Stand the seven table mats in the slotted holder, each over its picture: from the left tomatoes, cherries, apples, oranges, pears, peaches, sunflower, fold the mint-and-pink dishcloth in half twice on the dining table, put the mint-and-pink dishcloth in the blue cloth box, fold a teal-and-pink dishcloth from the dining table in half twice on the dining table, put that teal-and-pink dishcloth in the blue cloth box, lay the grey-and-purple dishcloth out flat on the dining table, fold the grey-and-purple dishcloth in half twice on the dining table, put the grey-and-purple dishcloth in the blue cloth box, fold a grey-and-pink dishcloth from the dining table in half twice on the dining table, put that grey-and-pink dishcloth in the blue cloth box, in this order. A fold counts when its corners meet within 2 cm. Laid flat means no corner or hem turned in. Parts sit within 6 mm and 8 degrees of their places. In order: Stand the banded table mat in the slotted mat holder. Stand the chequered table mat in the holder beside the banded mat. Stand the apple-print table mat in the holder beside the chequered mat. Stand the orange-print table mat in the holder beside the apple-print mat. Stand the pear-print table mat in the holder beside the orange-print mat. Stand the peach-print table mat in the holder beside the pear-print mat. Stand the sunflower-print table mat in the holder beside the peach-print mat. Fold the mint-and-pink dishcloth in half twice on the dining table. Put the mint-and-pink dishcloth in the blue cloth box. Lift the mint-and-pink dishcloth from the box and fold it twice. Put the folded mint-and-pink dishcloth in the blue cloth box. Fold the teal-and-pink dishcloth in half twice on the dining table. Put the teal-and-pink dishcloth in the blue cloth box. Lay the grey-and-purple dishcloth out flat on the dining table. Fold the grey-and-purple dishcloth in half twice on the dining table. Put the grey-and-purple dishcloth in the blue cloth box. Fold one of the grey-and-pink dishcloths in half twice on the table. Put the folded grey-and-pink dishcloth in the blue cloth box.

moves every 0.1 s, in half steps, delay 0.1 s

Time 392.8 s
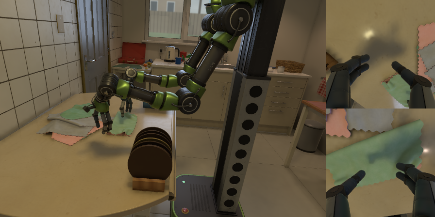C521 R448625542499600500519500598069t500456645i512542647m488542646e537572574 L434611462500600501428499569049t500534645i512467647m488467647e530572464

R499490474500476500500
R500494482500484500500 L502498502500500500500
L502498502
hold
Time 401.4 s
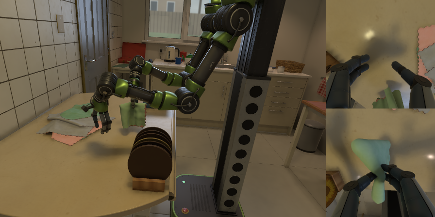C521 R465601515500599490503510599001t500490646i512507647m488508647e543574568 L434611461500600500428500569049t500534645i512467647m488467647e530572464

hold
hold
hold
R503502504498500500500
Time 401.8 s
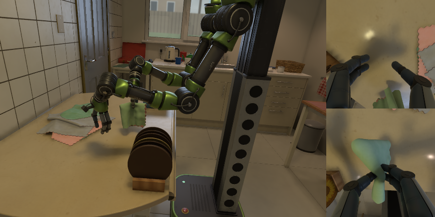C521 R465601515500599490503510599001t500490646i512507647m488508647e543574568 L434611461500600500428500569049t500534645i512467647m488467647e530572464

R503508508496500502500
R502518516492500501500
R503526527490500501500
R503530541488500501500
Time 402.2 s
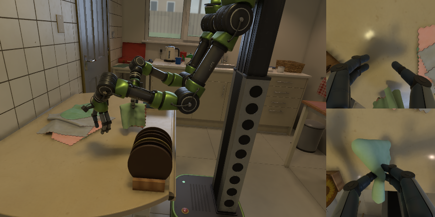C521 R465603517499599487503513599001t500490646i512507647m488508647e544575570 L434611461500600500428500569049t500534645i512467647m488467647e530572464

R502530551486502500500
R503526559484502500500
R504524563484502500500
R504524563484500500500
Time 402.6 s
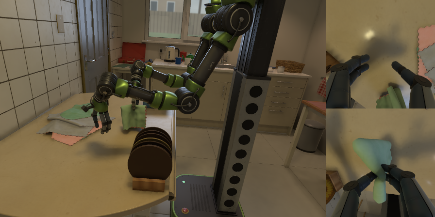C521 R465608525499598479504521598000t500490646i512507647m488507647e549577575 L434611461500600500428500569049t500534645i512467647m488467647e530572464

R504526563486500500500
R503528559486500500500
R503530557486502502500
R501530555486502502500
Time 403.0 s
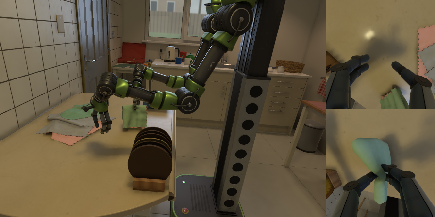C521 R465613535499595470504530595000t500490646i512507647m488507647e552578579 L434611461500600500428500569049t500534645i512467647m488467647e530572464

R502532553486500500500
R502534551484500500500
R502536549484500500500
R502538549486502500500
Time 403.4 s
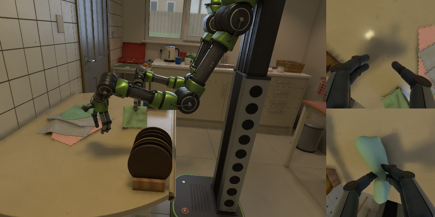C521 R465618544498592461504539592000t500490646i512507646m488507647e554578582 L434611461500600500428500569049t500534645i512467647m488467647e530572464

R502538547488502501500
R503534543490500501500
R504530537490500501500
R502526532492500501500
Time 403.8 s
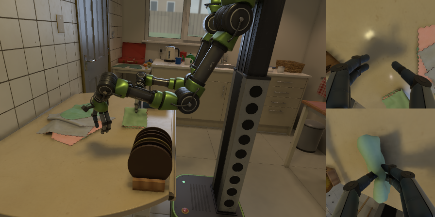C521 R466625551498589454504546589000t500490646i512507646m488507646e554578584 L434611461500600500428500569049t500534645i512467647m488467647e530572464

R502526531494500501500
R503524529494500501500
R505524529
R505524529496500500500
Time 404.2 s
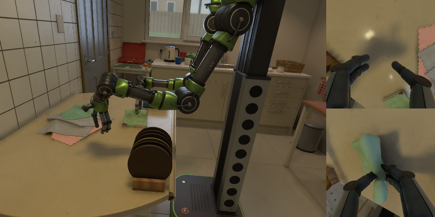C521 R466629556497587451504550587000t500490646i512507646m488507646e553578586 L434611461500600500428500569049t500534645i512467647m488467647e530572464

R503524529496500500500
R503524527496500500500
R501520522496500502500
R502514516
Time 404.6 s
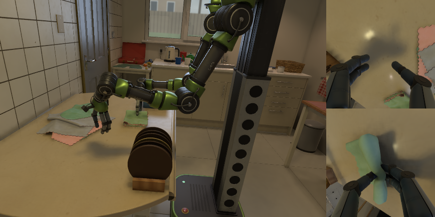C521 R466634561497586448504552586000t500490646i512507646m488507646e551577587 L434611461500600500428500569049t500534645i512467647m488467647e530572464

R503510512
R503504506498500500500
R502502502
hold
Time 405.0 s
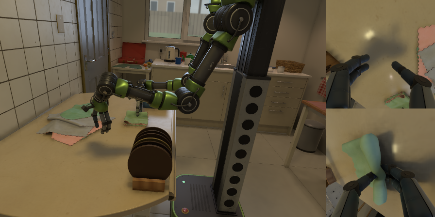C521 R466636563497585447504553585000t500490646i512507646m488507646e550577588 L434611461500600500428500569049t500534645i512467647m488467647e530572464

hold
hold
R502498504508500499500t500527485i500480490m500480490
R503496508518500500500t500516491i500491495m500491495
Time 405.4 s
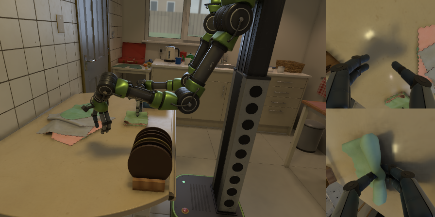C521 R466636563497585448504552585000t500490646i512507646m488507646e550577588 L434611461500600500428500569049t500534645i512467647m488467647e530572464

R503496508522500499500t500493498i500511499m500511499
R503496508520502498500t500477500i500525500m500525500
R501496508516502500500t500474500i500527500m500527500
R501494508514500500500
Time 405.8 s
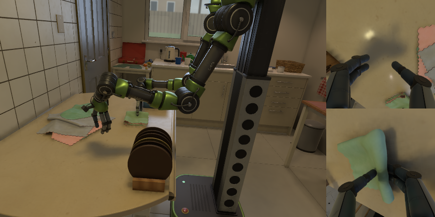C521 R466635565498591458505542591037t500472645i512526646m488526646e552578587 L434611461500600500428500569049t500534645i512467647m488467647e530572464

R501494508512500499500t500492500i500509500m500508500
R503494508510500499500i500502500
R503496508508500499500
R503496508506500501500t500501500
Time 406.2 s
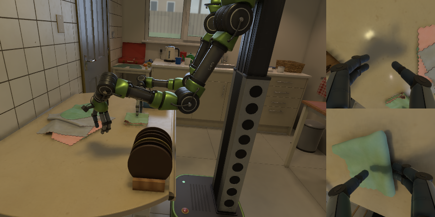C521 R466635567498594465505535593053t500464645i512534646m488535646e552578586 L434611461500600500428500569049t500534645i512467647m488467647e530572464

R503496510506500501500
R503496510506500501500
R501492506506500499500
R502486502508500499500
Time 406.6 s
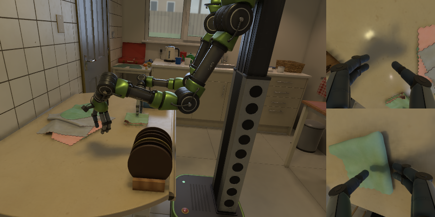C521 R466634568498595468505532595053t500465645i512534646m488534646e553578586 L434611461500600500428500569049t500534645i512467647m488467647e530572464

R502474500512500499500
R502464500518500500500
R502456500522500499500
R502452498524500499500
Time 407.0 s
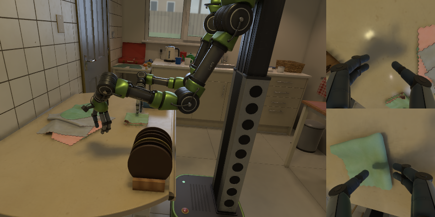C521 R466628568499598479505521598053t500465645i512534646m488534646e554578585 L434611461500600500428500569049t500534645i512467647m488467647e530572464

R502452498522500499500
R502456498522500499500
R502464500518500500500
R502474500512500499500
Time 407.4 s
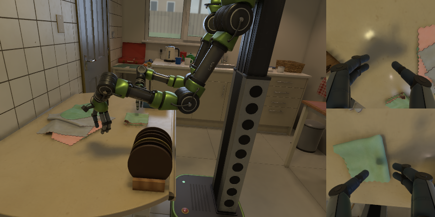C521 R466621569499600491505509599053t500465645i512534646m488534646e553578584 L434611461500600500428500569049t500534645i512467647m488467647e530572464

hold
hold
R502498500502500500500
hold
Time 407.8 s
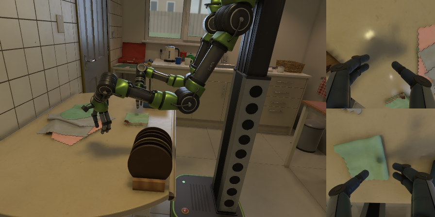C521 R466620569499600493505507600053t500465645i512534646m488534646e553578583 L434611461500600500428500569049t500534645i512467647m488467647e530572464

hold
R507500495502500500500
R514504486504500500500
R523510473510500499500
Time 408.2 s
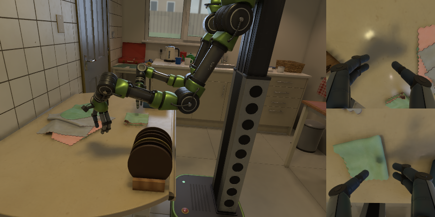C521 R467620568499600494505506600053t500465645i512534646m488534646e554578583 L434611461500600500428500569049t500534645i512467647m488467647e530572464

R531514459514500500500
R538518452518500498500
R543520447520500498500
R543520447522500499500
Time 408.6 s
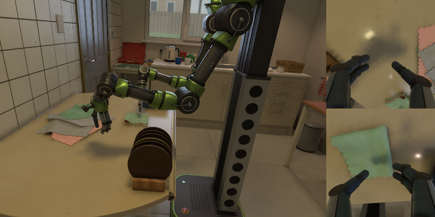C521 R473623561500600504505496600053t500465645i512534646m488534646e559579581 L434611461500600500428500569049t500534645i512467647m488467647e530572464

R545520445520500500500
R541522449518500500500
R536524456516500500500
R524522469512500499500
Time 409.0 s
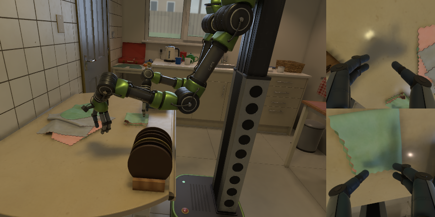C521 R479627552501599516505484599053t500465645i512534646m488534646e564580579 L434611461500600500428500569049t500534645i512467647m488467647e530572464

R515520480
R507518489
R505520495
R502518496
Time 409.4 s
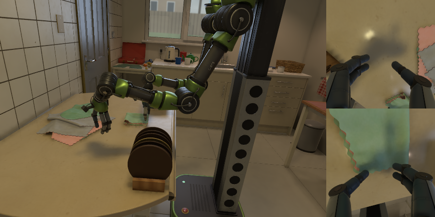C521 R481631549501598519506481598053t500465645i512534646m488534646e565580578 L434611461500600500428500569049t500534645i512467647m488467647e530572464

R502516498
R502510498
R502508500
hold
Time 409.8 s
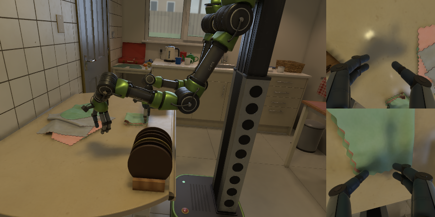C521 R481633549501598519505481598053t500465645i512534646m488534646e565580578 L434611461500600500428500569049t500534645i512467647m488467647e530572464

R502504500
hold
R500500498
R496498498
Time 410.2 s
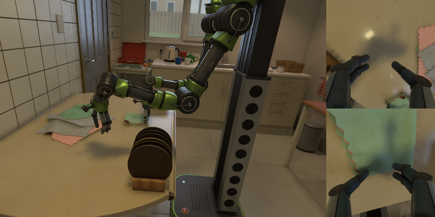C521 R481634548501598519505481598053t500465645i512534646m488534646e565580578 L434611461500600500428500569049t500534645i512467647m488467647e530572464

R495498495
R495498495
R495498493
R495498493
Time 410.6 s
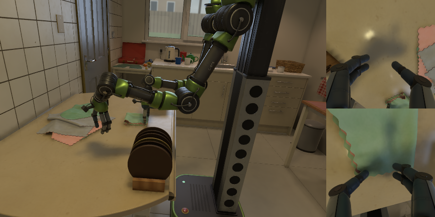C521 R480634547501598519505481598053t500465645i512534646m488534646e564580578 L434611461500600500428500569049t500534645i512467647m488467647e530572464

R495498493
R495500495
R496500498
hold
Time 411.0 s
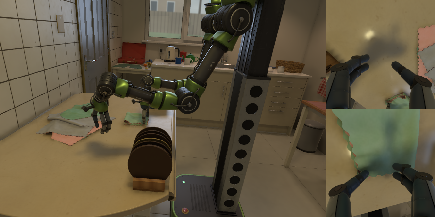C521 R479634546501598519505481598053t500465645i512534646m488534646e562580577 L434611461500600500428500569049t500534645i512467647m488467647e530572464

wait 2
R502496500
R502492500
R502486500
R500480504
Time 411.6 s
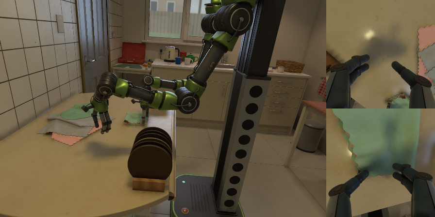C521 R479633546501598519505481598053t500465645i512534646m488534646e562580577 L434611461500600500428500569049t500534645i512467647m488467647e530572464

R495476511498498500500
R489474523494498499500
R481474538490498501500
R476476549486500500500
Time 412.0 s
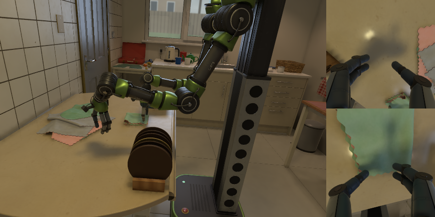C521 R477629548501599517505483598053t500465645i512534646m488534646e561580578 L434611461500600500428500569049t500534645i512467647m488467647e530572464

R471478555484500502500
R469478557484498502500
R471478555484498500500
R473480553486498500500
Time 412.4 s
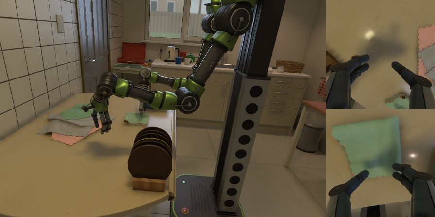C521 R472626557500600507504493600053t500465645i512534646m488534646e558579580 L434611461500600500428500569049t500534645i512467647m488467647e530572464

R479484542488500501500
R484488530492500501500
hold
hold
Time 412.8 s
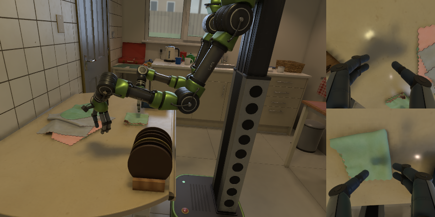C521 R468623564500600500504500600053t500465645i512534646m488534646e555579582 L434611461500600500428500569049t500534645i512467647m488467647e530572464

R502498502
hold
hold
R500504502496498500500t500505500i500495500m500495500
R497510506494498501500
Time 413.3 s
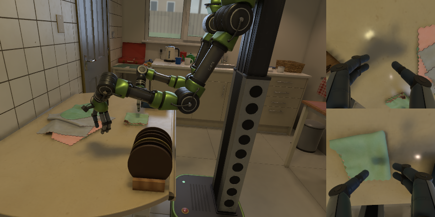C521 R468623565500600500503500600051t500466645i512534646m488534646e555578582 L434611461500600500428500569049t500534645i512467647m488467647e530572464

R495520509488496501500t500505500
R492526513484496500500t500501500i500499500m500499500
R492534517480496500500t500507498i500495499m500494499
R492536517480496502500t500502500i500497500m500497500
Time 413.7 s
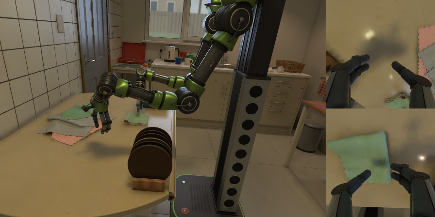C521 R467628566500600491501509600042t500471645i512529646m488529646e553578583 L434611461500600500428500569049t500534645i512467647m488467647e530572464

R494534513484496500500t500508498i500494499m500494499
R497528508488496501500t500498501i500500501m500500501
R500524504
R500522502
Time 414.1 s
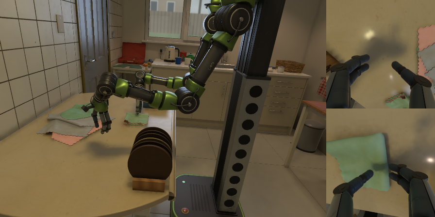C521 R466633568500599483499517599037t500473645i512527647m488527647e551578585 L434611461500600500428500569049t500534645i512467647m488467647e530572464

R500518502m500501500
R502516500
R502512500
R502508500
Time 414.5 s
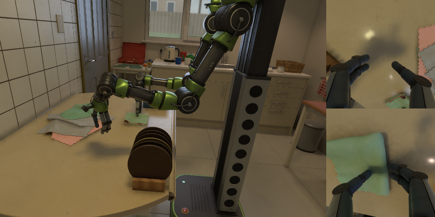C521 R466636568500599483499517599039t500471645i512527647m488527647e551577585 L434611461500600500428500569049t500534645i512467647m488467647e530572464

R502504500
R502502500
hold
hold
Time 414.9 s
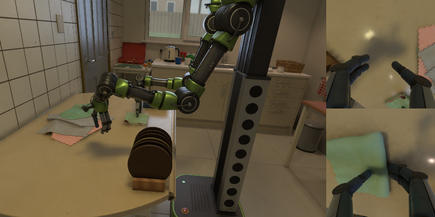C521 R466637568500599483499517599039t500471645i512527647m488527647e551577585 L434611461500600500428500569049t500534645i512467647m488467647e530572464

hold
R503500494494500499500t500504500i500495500m500496500
R501502488486500500500t500505500m500495500
R502502486482500500500i500494500m500495500
R501502488480500500500t500505500i500495500m500495500
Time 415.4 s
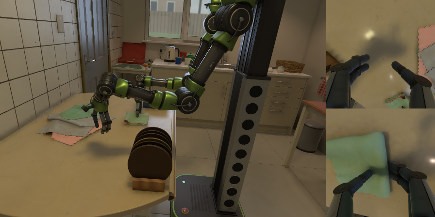C521 R466637567500598479499521598032t500475645i512524647m488524647e551577585 L434611461500600500428500569049t500534645i512467647m488467647e530572464

R503502488474500499500t500504500i500495500m500495500
R503502490472500501500t500505500i500495500m500495500
R503502492476500499500t500504500i500495500m500495500
R502502496484500500500t500504500i500495500m500496500
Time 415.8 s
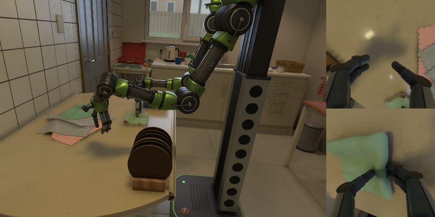C521 R466637565500594465499535594021t500480645i512518646m488518646e549577586 L434611461500600500428500569049t500534645i512467647m488467647e530572464

Rt500505500i500495500m500496500
Rt500505500i500495500m500496500
Rt500505500i500495500m500496500
Rt500505500i500495500m500496500
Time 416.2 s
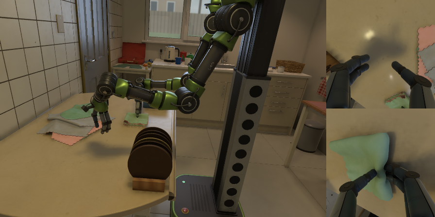C521 R466637564500592460499540592013t500484646i512513647m488515646e549577587 L434611461500600500428500569049t500534645i512467647m488467647e530572464

Rt500504500i500494500m500495500
Rt500501499i500493499m500495500
Ri500492499m500494500
Ri500492499m500493499
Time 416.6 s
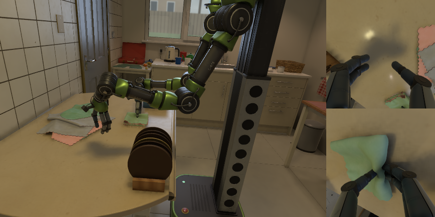C521 R466637564500592460499540592010t500483646i512509648m488511648e549577587 L434611461500600500428500569049t500534645i512467647m488467647e530572464

Ri500492499m500493499
Rt500502499i500492499m500493499
Rm500493499
Rt500502499m500492499
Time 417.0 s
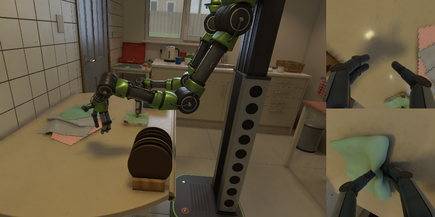C521 R466637564500592460499540592007t500482646i512505649m488507648e549577587 L434611461500600500428500569049t500534645i512467647m488467647e530572464

Rt500507497i500492496m500494497
Rt500518493i500485492m500487493
Rt500527487i500478487m500481488
Rt500528486i500477487m500479488
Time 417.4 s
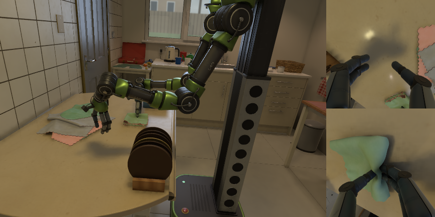C521 R466637564500592460499540592002t500484645i512503647m488504646e549577587 L434611461500600500428500569049t500534645i512467647m488467647e530572464

Rm500480489
hold
R500498500
R500494498
R502486498
R502480498
R502472498
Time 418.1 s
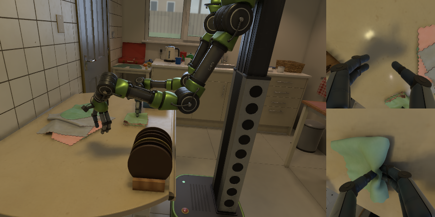C521 R466636564500592460499540592002t500484645i512503647m488504646e549577587 L434611461500600500428500569049t500534645i512467647m488467647e530572464

R502468496502502500500
R501454494510504499500
R499440490518508500500
R497428490524512499500
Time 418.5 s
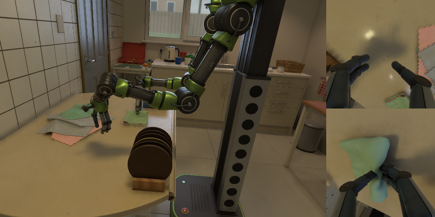C521 R465630563500593463500537593002t500485645i512503647m488504646e551577586 L434611461500600500428500569049t500534645i512467647m488467647e530572464

R495422489528516499500t500526487
R493418495529520497500
R492418501527524497500
R489418511525526497500
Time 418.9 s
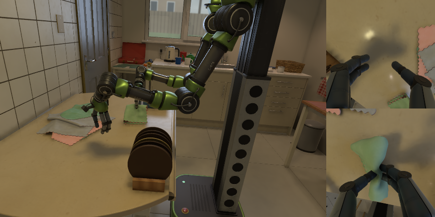C521 R464617562498598479510521597002t500485645i512503647m488504647e553578583 L434611461500600500428500569049t500534645i512467647m488467647e530572464

R486420516521528496500
R486424518519528496500
R486432518515526496500
R490448515510520497500
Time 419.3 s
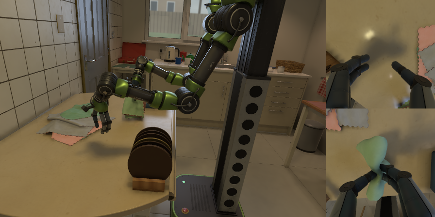C521 R462604565498600492526508596001t500485644i512503647m488504647e549577583 L434611461500600500428500569049t500534645i512467647m488467647e530572464

R495464511508514499500
hold
R500492502
hold
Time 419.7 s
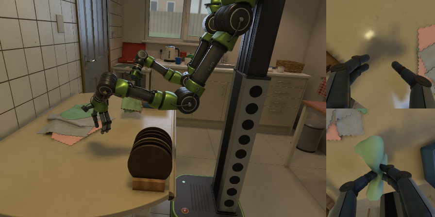C521 R460598567498600497534504594001t500486644i512503647m488504647e547576583 L434611461500600500428500569049t500534645i512467647m488467647e530572464

R502498500
hold
hold
hold
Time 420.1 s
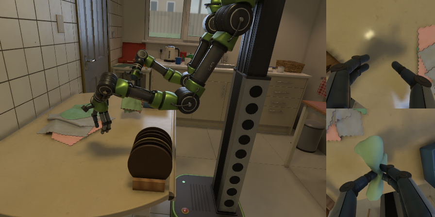C521 R460598567498600497534504594001t500486644i512503647m488504647e547576583 L434611461500600500428500569049t500534645i512467647m488467647e530572464

hold
hold
hold
hold
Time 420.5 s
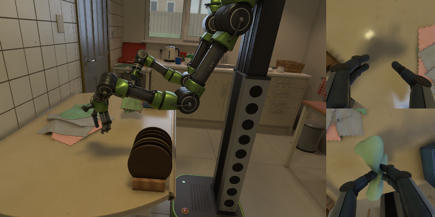C521 R460598567498600497534504594001t500486644i512503647m488504647e547576583 L434611461500600500428500569049t500534645i512467647m488467647e530572464

hold
hold
hold
hold
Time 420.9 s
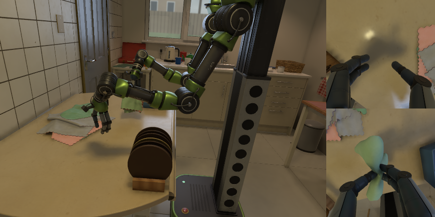C521 R460598567498600497534504594001t500486644i512503647m488504647e547576583 L434611461500600500428500569049t500534645i512467647m488467647e530572464

R501496506500504500500
R500494516500508500500
R498488532500518500500
R494482546500526498500
R493476562502534498500
